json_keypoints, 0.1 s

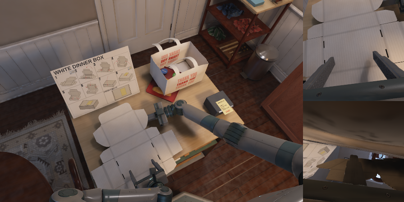R 683 75 32, 21 95 -24, -98 21 -5, 0. L 440 160 49, 67 0 -74, 0 -100 0, 110. Base. Camera 225 266 1106, 44 -26 -86, -45 -89 4
{"right": {"points": [657.6, -38.6, 61.0, 693.0, 73.0, 32.8, 673.4, 77.1, 31.8]}, "left": {"points": [359.1, 160.1, 137.5, 440.1, 95.5, 48.9, 439.7, 225.2, 48.8]}, "base": [0.0, 0.0, 0.000]}

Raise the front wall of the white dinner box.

{"right": {"points": [657.7, -38.2, 61.0, 693.0, 73.4, 32.7, 673.4, 77.5, 31.6]}, "left": {"points": [392.1, 160.5, 92.1, 493.1, 96.0, 26.9, 492.6, 225.7, 26.8]}, "base": [-0.1, 0.0, 0.000]}
